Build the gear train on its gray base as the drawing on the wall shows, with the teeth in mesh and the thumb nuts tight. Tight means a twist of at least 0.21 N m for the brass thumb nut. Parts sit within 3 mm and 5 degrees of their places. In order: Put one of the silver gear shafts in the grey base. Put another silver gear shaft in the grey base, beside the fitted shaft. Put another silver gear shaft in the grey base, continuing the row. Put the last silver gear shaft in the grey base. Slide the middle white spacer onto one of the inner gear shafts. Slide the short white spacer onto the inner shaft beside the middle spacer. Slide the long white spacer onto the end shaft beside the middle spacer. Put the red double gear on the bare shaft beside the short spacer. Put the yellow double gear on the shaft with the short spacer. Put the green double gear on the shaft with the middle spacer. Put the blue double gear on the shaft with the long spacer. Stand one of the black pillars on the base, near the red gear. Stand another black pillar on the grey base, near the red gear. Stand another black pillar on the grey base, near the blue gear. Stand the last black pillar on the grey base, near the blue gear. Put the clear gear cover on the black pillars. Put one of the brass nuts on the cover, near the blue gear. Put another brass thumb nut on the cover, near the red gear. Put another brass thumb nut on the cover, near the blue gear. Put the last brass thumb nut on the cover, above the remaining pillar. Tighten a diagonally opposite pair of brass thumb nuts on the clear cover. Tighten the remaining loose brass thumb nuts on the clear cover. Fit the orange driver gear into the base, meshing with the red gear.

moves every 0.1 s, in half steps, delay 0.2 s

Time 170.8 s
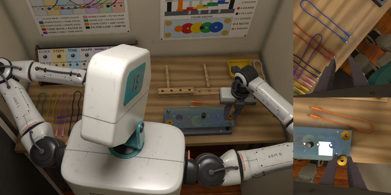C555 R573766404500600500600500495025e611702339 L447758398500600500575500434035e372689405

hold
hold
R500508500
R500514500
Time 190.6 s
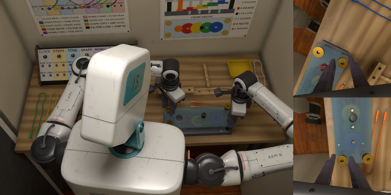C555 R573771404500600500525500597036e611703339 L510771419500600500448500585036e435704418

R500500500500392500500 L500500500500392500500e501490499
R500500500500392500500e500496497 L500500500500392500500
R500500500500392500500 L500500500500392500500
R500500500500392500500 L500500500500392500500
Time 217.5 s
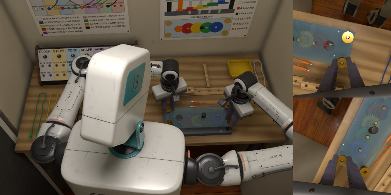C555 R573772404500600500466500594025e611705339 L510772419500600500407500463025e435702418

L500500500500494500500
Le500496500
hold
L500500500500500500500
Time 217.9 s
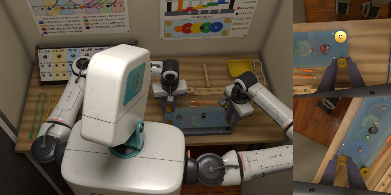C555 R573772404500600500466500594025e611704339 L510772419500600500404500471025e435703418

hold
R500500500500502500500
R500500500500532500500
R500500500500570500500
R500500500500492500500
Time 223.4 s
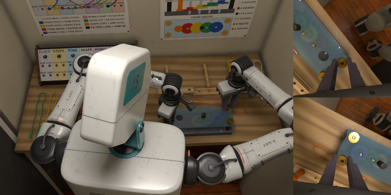C555 R573771421500600500401500486027e607701354 L511771402500600500436500423027e438700418

R500500503500602500500 L499500501500602500500
R500500503500602500500 L499500501500600500500
R501500501501602499500 L499500501501602499500e496504502
R501500501501600499500 L499500501500602500500
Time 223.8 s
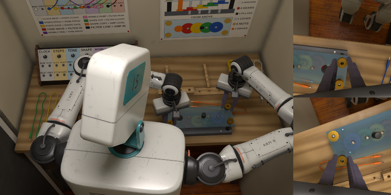C555 R573771421500600499420500560027e607701354 L511771402500600500401500490027e438702418

R501500501500600500500e499494501 L499500501500600500500
R501500501500602500510 L499500501500600500510
R501500501500602500500 L499500501500602500500
R501500501500594500500 L499500501500594500500e500502500
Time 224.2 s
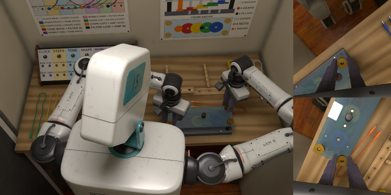C555 R573771421500600500485500599027e607700354 L511771402500600500422500563027e438704418

R501500501500558500500 L500500500499558499500
R501500499500520500500
L503500500500502500500
hold
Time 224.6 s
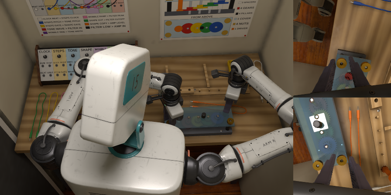C555 R573771421500600500539500592037e607701354 L511771402500600500467500594037e437704418

L500500500
hold
hold
hold
R500500500500454500500e499494501 L500500500500454500500
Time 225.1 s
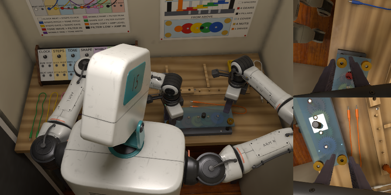C555 R573771421500600500539500592037e607701354 L511771402500600500467500594037e437704418

R500500500500408500500 L500500500500408500500
R499500501500394500500 L500500500500394500500
R500500500500392500500 L500500500500392500500e501488499
R500500500500392500500 L500500500500392500500
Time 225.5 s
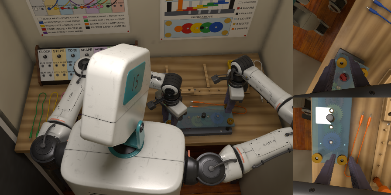C555 R573771421500600500485500599037e607700354 L511771402500600500422500563037e437704418

R500500500500392500500e500498500 L499500499500394500500
R500500500500392500500 L500500500500392500500
R500500500500392500500 L500500500500392500500
R501502499500392500500 L500500500500392500500e499488499
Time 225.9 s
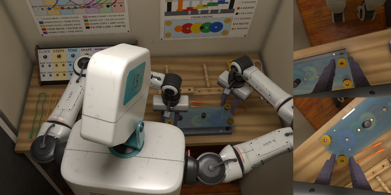C555 R573771421500600500416500555037e607700354 L511771402500600500401500484037e437701418

R501500501500394500500 L500500500499392501500
R500498500500394500500e501496496 L500500500499394501500
R500500500500392500500 L500500500500394500500
R500500500500392500500 L500498500500392500500e500482497
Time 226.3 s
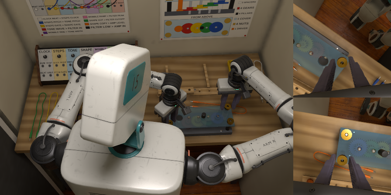C555 R573771421500600500403500476037e607701354 L511771402500600500445500417037e437700417

R500500500500392500500 L500500500500392500500
R500500500500392500500 L500500500500392500500
R500500500500394500500 L500500500500392500500
R500500500499394501500e500498500 L500500500500392500500e500486497
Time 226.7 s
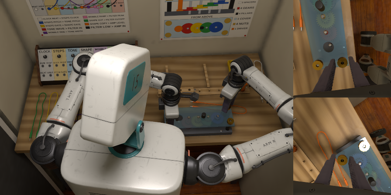C555 R573771421500600500453500412037e607702354 L511771402500600500525500403037e437697417

R500500500499392501500 L500500500500394500500
R500500500500392500500 L500500500499394499500e501482496
R500500500500392500500 L500500500499392499500
R500500500500392500500 L500500500500392500500
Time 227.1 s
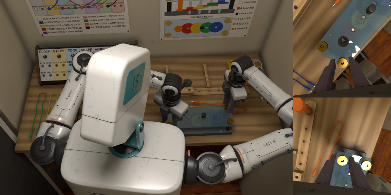C555 R573771421500600500533500406037e607702354 L511771402500600500588500453037e438693416

R500500500500392500463e500498500 L500500500499392501463e503482494
R500500500500394500500 L500500500500392500500
R499500501500408500500 L500500500500408500500
R500500500500484500500 L501500499499486499500
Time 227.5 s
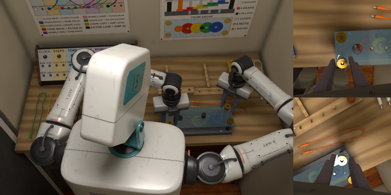C555 R573771421500600500592500461037e607702354 L511771402500600500594500534037e438689415

R500502500500566500500 L501500499500568500500e497508503
R500502500500602500500 L499500499500602500500
R500502500500608500500e499494501 L500500500500606500500
R500502500500608500500 L500500503500606500500
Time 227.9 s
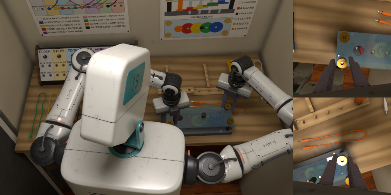C555 R573771421500600500578500438027e607703354 L511771402500600500600500506037e438691416

R500502500500608500500 L499500501500608500500
R500502500500608500500 L499500501500608500500e500512503
R500502500500608500500 L499500501500608500500
R500502500500608500500e499494501 L499500501500608500500
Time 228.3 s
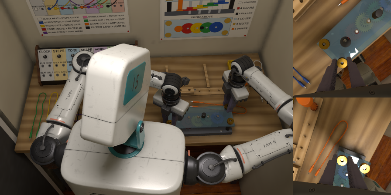C555 R573771421500600500506500400027e607702354 L511771402500600500572500430027e438695417

R499502501500608500500 L499500501500606500500
R499502501500608500500 L499500501501606499500e499506501
R499502501500608500500 L499500501501608499500
R499502501500608500500 L499500501500608500500
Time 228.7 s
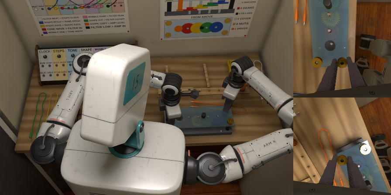C555 R573771421500600500430500429027e607701354 L511771402500600500497500400027e437698417

R500502503500606500500e499494501 L499500501501608501500
R500502503500606500500 L499500501501608499500
R500502503500608500500 L499500501500608500500e499506501
R500502503500608500500 L499500501500608500500
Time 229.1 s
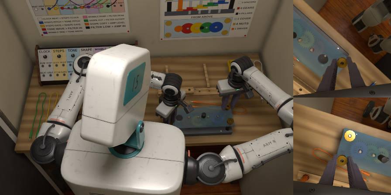C555 R573771421500600500400500503027e607701354 L511771402500600500424500435027e437701418

R501502501500608500500 L499500501501608499500
R501502501500608500500 L499500501501608499500e503504500
R501502501500608500500 L499500501500606500500
R501502501500608500500e499496501 L499500501500606500500
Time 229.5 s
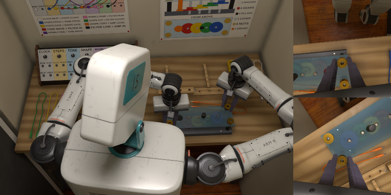C555 R573771421500600500435500576027e607701354 L511771402500600500401500513027e437702418

R501502501500608500510 L499500501501608499510
R501502501500608500500 L499500501500608500500
R501502501500600500500 L499500501500600500500e500500500
R501502501500562500500 L503500500499562499500
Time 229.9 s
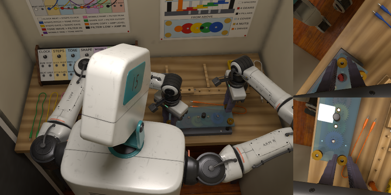C555 R573771421500600500512500599027e607700354 L511771402500600500442500582037e437704418

L503500500500520500500
R500500500500502500500 L500500500
L500500500500500500500
L500500500
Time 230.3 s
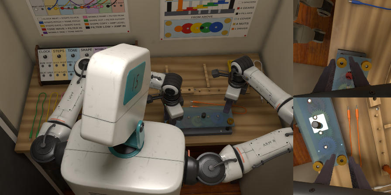C555 R573772421500600500539500592037e607701354 L511771402500600500467500594037e438704418

hold
hold
R500500500500454500500e499494501 L500500500500454500500
R500500500500408500500 L500500500500408500500
R500500500500394500500 L500500500500394500500
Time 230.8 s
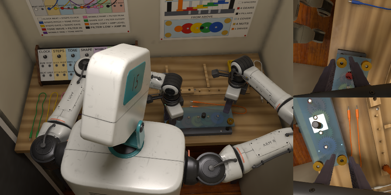C555 R573772421500600500534500594037e607700354 L511771402500600500462500593037e438704418

R500500500500392500500 L500500500500392500500
R500500500500392500500e500498500 L500500500500392500500e499488499
R500500500501394499500 L500500500500392500500
R500500500500392500500 L499500499500392500500
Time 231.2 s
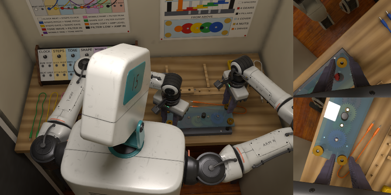C555 R573772421500600499455500589037e607700354 L511771402500600500407500536037e437703418

R500500500500392500500 L500500500500392500500
R500500500500392500500 L501500501499392501500e501490499
R501500499500392500500 L500500500499394501500
R500500500500394500500e500500500 L500500500500394500500
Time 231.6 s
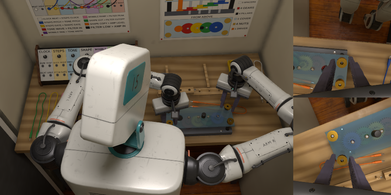C555 R573771421500600500404500527037e607701354 L511771402500600500411500455037e437701418

R500500500500394500500 L500500500500392500500e503486497
R499500501500392500500 L500500500500392500500
R500500500500392500500 L500500500500392500500
R500500500500392500500e500496500 L499500499499392501500e500486497
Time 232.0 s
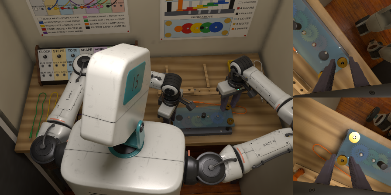C555 R573771421500600500415501447037e607702354 L511771402500600500473500404037e437698417

R500500500499392501500 L500500500499392501500
R500500500500392500500 L500500500500394500500
R500500500500394500500 L500500500500394500500e500486497
R500500500500394500500 L500500500500392500500
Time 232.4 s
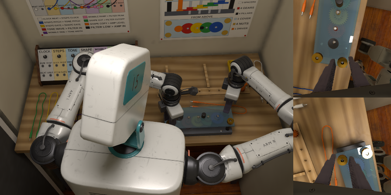C555 R573771421500600500483500402037e607702354 L511771402500600500553500415037e438696417

R500500500500392500500 L500500500500392500500
R500500500500392500500e499496501 L500500500500392500500e501482496
R500500500500392500463 L500500500500392500463
R500500500500392500500 L500500500500394500500
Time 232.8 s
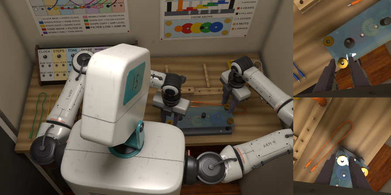C555 R573771421500600500561500421037e607702354 L511771402500600500598500482037e438692416

R501500499499408499500 L501500499499408499500e500482494
R500500500500486500500 L500500500499484499500
R499500501500566500500 L500500500500568500500
R500500500500602500500e499494501 L500500500500602500500
